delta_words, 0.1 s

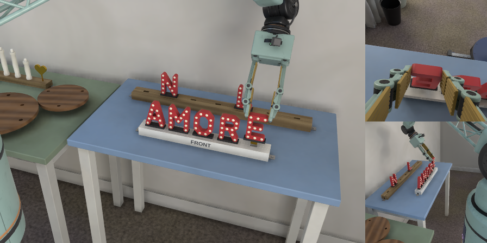R 251 591 975, -19 78 -60, -95 0 30, 57. Camera 1495, 1 54 84, 100 -3 0

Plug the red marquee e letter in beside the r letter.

R down 5 away 1 tipaway 0 close 9
